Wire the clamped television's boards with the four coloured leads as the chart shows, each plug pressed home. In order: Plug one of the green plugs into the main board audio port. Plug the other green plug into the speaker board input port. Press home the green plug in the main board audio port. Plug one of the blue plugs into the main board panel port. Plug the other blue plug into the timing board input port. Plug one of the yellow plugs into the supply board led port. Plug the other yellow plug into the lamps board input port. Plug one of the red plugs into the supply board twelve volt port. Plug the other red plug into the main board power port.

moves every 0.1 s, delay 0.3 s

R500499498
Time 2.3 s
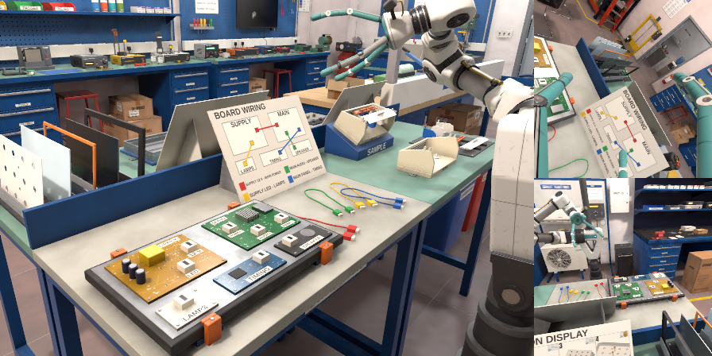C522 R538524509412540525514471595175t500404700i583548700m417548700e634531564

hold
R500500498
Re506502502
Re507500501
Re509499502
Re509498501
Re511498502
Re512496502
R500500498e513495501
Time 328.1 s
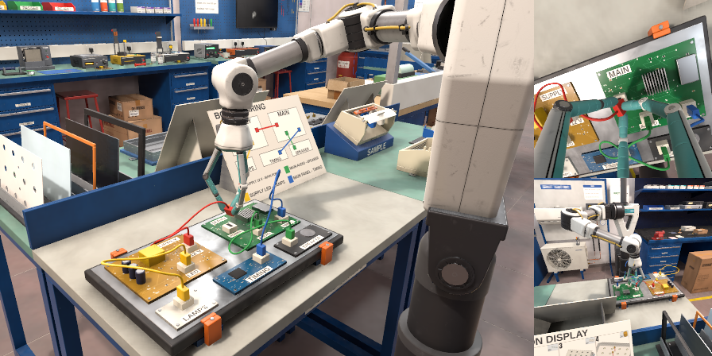C522 R483607469494599492600506496011t500484699i503502695m486509699e561507516

R504502501485509513500
R504502501487508512500t499524491i494498498m526472484
R503502501490506510500t499522492i496499499m525473485
R502502500493504507500t499522492
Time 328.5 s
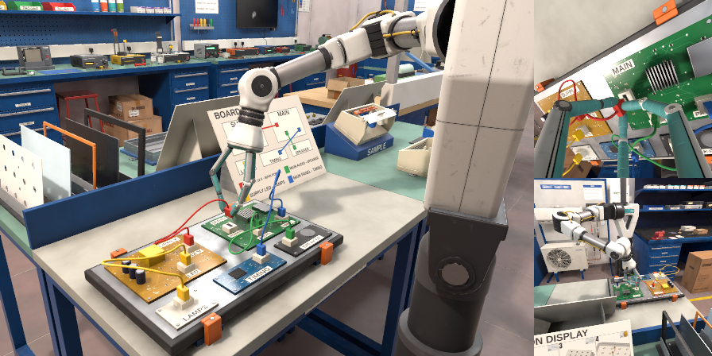C522 R483608468478594473597518482011t500484698i503502695m486509699e577511519

Rt499522492
R500499499498502502500
hold
hold
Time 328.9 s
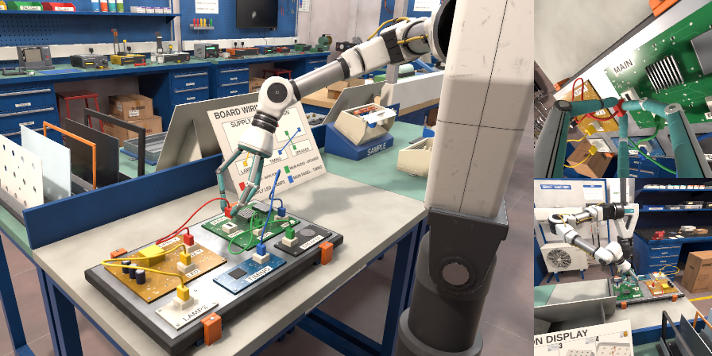C522 R483609468466587464593525473011t500484698i503503695m486509699e587514519

R501499498
Rt499522491i497499499m525473484
Rt499522491
Rt499522492m526473484
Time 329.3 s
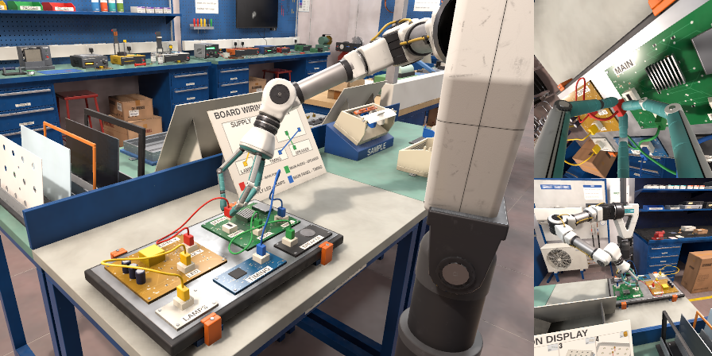C522 R483609468463585463592527470011t500484698i503503695m486509699e589515519

R501499498t499522492i497499500
hold
Rt499522492m526472484
Rt499522492
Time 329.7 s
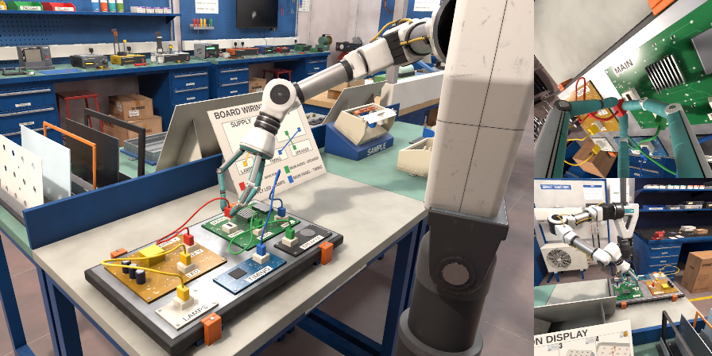C522 R483609468463585463592526470011t500484698i504503695m486509699e589515519

Rt499522492
Rt499522492
Rt499522492
R501501497501498500500t499522492
R501505497502496500500t499522492
R501508497502495500500t499522492i497499499
R500507497t499522492
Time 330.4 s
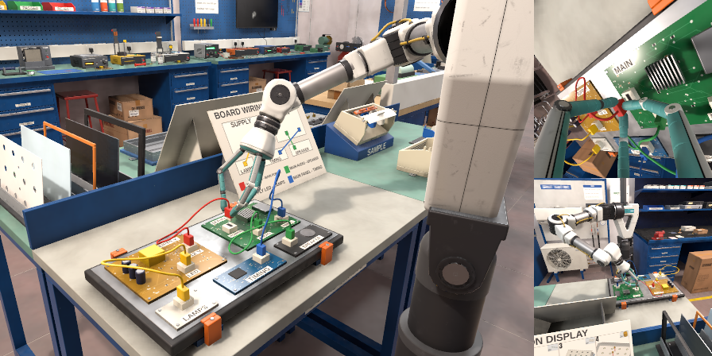C522 R483609468464585463592526471011t500484698i504503696m486509699e589515519

R500505498501498500500t499522492
R500504498t499522492
R501504498t499522492
R501504498t499522492
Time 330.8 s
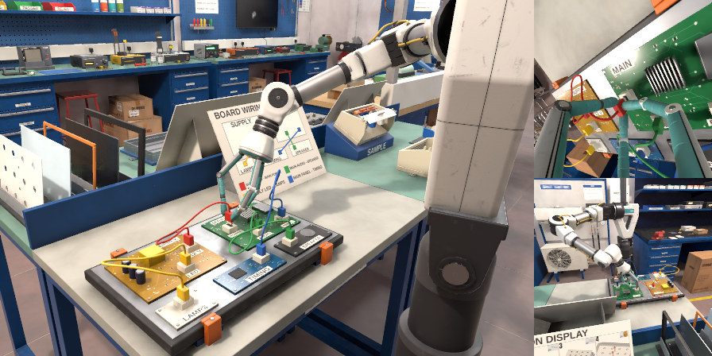C522 R483611468465586463593527475011t500484698i504503696m486509699e587516519

R501504498t499522492
Rt499525490i494497498m530470481
Rt499528488i491495496m533469478
Rt499530487i488493495m535468477
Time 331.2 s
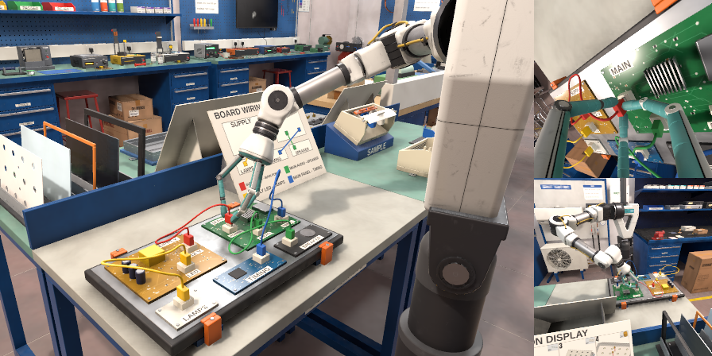C522 R483613467465586463593527476011t500484698i504503695m486509699e587516519

Rt499528489m532469479
Rt499528489
Rt499528489m532468479
R500503498t499528489i489494496
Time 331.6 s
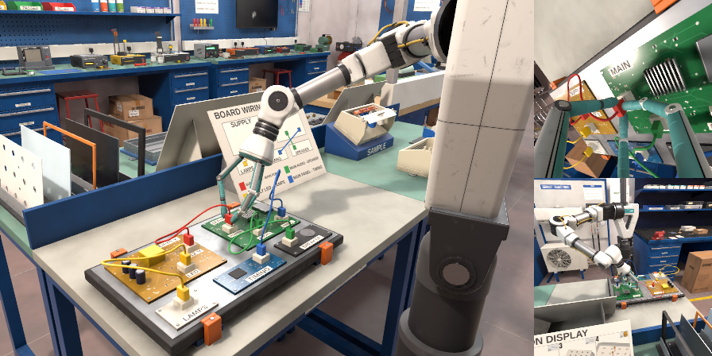C522 R483613468465586463593527476011t500485698i503503695m486509699e587516519

R500504498t499528489
R500506498501500499500t499528489
R500507498t498528489i490494496
R500508498t498528489m532468478
R500509498501500499500t498528489i491495497
R501510498t498528489
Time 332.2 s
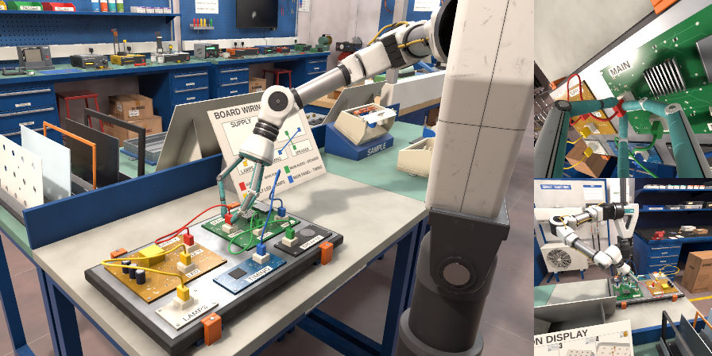C522 R483613468465586463593527476011t500485698i503503695m486509699e587516519

R501510498t498528489i492495498
R500507498501500499500t498528489
Rt498528489i493495498
Rt498528489m533468479
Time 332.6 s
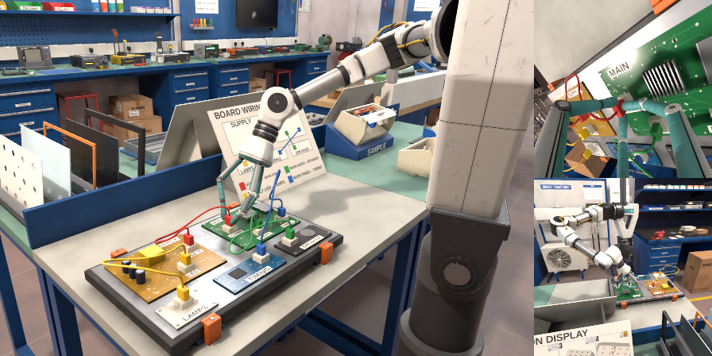C522 R483615468466587464593527476011t500485698i503503695m485509698e586517519

Rt498528489i493496498
Rt498528489
Rt498528489
R500504497502500497500t499514495i497498499m518484491
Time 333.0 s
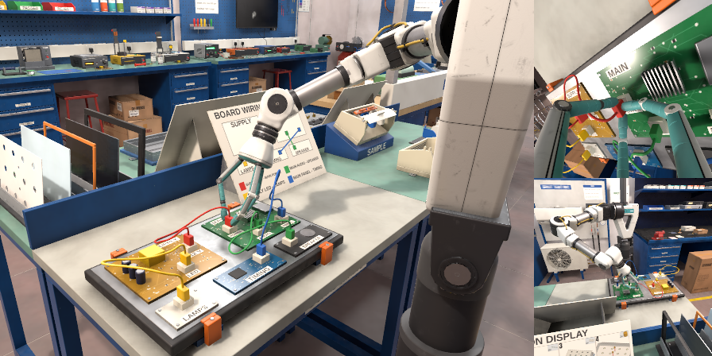C522 R483615468466587464593527476011t500485698i502502695m485509698e586517519

R499500495506500494500t500499500i500500501m500500501
R498496494510500491500i501501500m499500500e475488500
R497494493513500488500t500499500i502501500m499501500e465484499
R497491494513500488500t500499500i502501500m499500500
R498491495511500490500m499500500
R499490496510500491500
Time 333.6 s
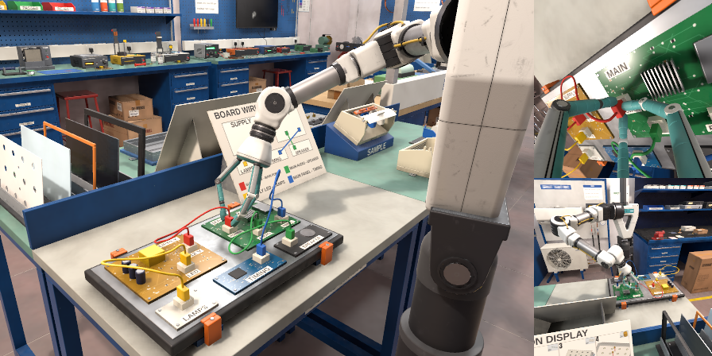C522 R483615468470590468594524477014t500482698i503503695m484510699e582515519

R499487496510500490500
R499482496512500488500
R498476495513501487500m501499500
R498468496513501487500i501500500
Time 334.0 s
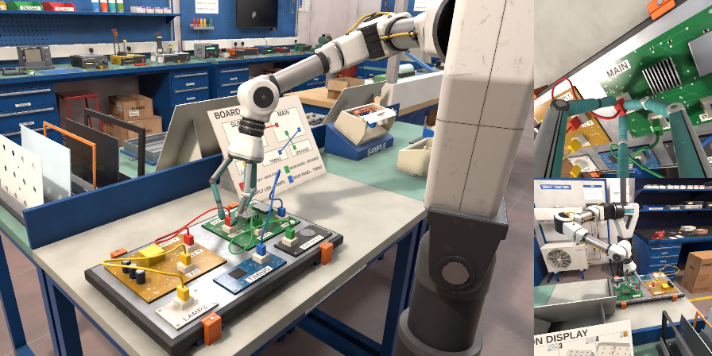C522 R483613467481596480597515479018t500481698i506504696m483510699e572511518

R498458497511500490500i508505502m500500501
R500449498506500494500t500499501i510506503m499501501
R502444499500500499500t500498501i509505503e511475503
R506443501495500504500i505502502m499500500
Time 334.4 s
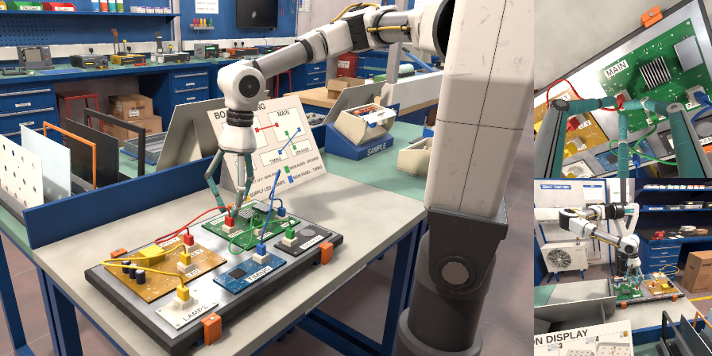C522 R483605467495600495598504480017t500481698i506504696m484510699e558504515

R508446503490500509500i503501501m499500500
R510451504486500513500
R511455505483500515500
R511457506482500516500
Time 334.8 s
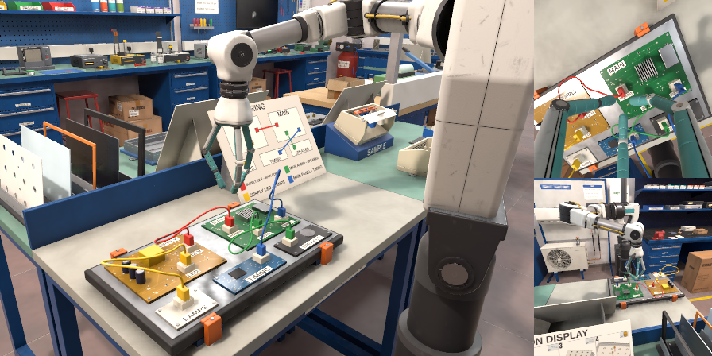C522 R484590468497600497598503480027t500480699i516510699m483510700e560498515

R511458505482500516500
R510460505482500516500
R509464504483500515500
R507470503486500513500
